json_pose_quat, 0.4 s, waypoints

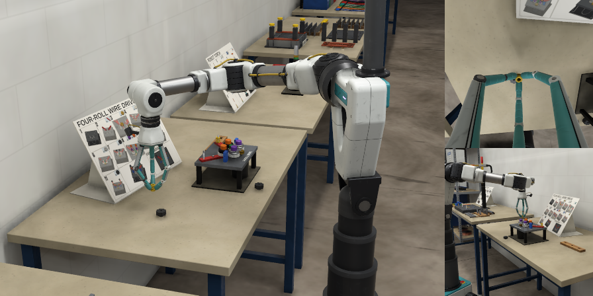R 577 -289 91, 1 0 -100, -87 -49 -1, 11, tips 0 -11 199, 10 6 199, -10 6 199. Base. Camera 546 1626 927, -9 -93 -35, -99 10 -1
{"arm": {"position": [0.577, -0.289, 0.091], "rotation": [0.002, -0.864, 0.504, -0.004], "gripper": 0.011, "thumb": [0.000, -0.011, 0.199], "index": [0.010, 0.006, 0.199], "middle": [-0.010, 0.006, 0.199]}, "base": [0.000, 0.000, 0.000]}

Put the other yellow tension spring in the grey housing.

{"arm": {"position": [0.505, -0.370, 0.123], "rotation": [0.002, -0.849, 0.528, 0.001], "gripper": 0.000, "thumb": [0.000, -0.005, 0.197], "index": [0.000, 0.001, 0.195], "middle": [-0.001, 0.000, 0.195]}}
